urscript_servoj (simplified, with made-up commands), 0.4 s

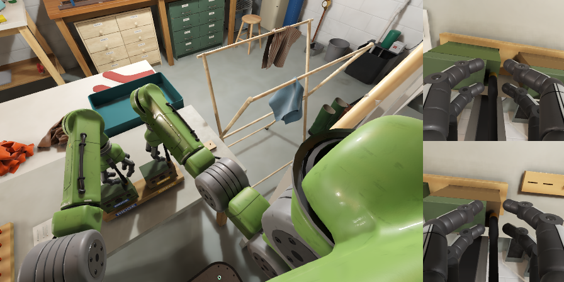R joints -9 1 79 28 128 137 -140, 554 -127 1009, 0 0 -100, 12 -99 0, 24, tips 19 -20 147, 18 20 147, -18 20 147, -18 -20 147. L joints -18 7 82 14 46 -127 160, 554 43 1009, 0 0 -100, 12 -99 0, 23, tips 18 20 146, 18 -20 147, -18 -20 147, -18 20 147. Torso joints 782. Base. Camera 98 -42 1623, 52 -34 -79, -54 -84 0
right: servoj([-0.1491, 0.0175, 1.3730, 0.4808, 2.2420, 2.3877, -2.4457])
right: rq_move(206)
right: set_thumb([0.019, -0.020, 0.147])
right: set_index([0.018, 0.020, 0.147])
right: set_middle([-0.018, 0.020, 0.147])
right: set_ring([-0.018, -0.020, 0.147])
left: servoj([-0.3146, 0.1175, 1.4258, 0.2377, 0.7948, -2.2230, 2.8001])
left: rq_move(208)
left: set_thumb([0.018, 0.020, 0.146])
left: set_index([0.018, -0.020, 0.147])
left: set_middle([-0.018, -0.020, 0.147])
left: set_ring([-0.018, 0.020, 0.147])
set_torso([0.782])
set_base([0.000, 0.000, 0.0000])

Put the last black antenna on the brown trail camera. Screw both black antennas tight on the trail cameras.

right: servoj([-0.1505, 0.0135, 1.3730, 0.4883, 2.2392, 2.3840, -2.4345])
right: rq_move(236)
right: set_thumb([0.019, -0.012, 0.147])
right: set_index([0.018, 0.012, 0.147])
right: set_middle([-0.018, 0.012, 0.147])
right: set_ring([-0.018, -0.012, 0.147])
left: servoj([-0.3198, 0.1101, 1.4282, 0.2436, 0.7858, -2.2227, 2.7946])
left: rq_move(237)
left: set_thumb([0.018, 0.011, 0.147])
left: set_index([0.018, -0.011, 0.146])
left: set_middle([-0.018, -0.012, 0.146])
left: set_ring([-0.018, 0.012, 0.146])
set_base([0.000, 0.000, 0.0002])
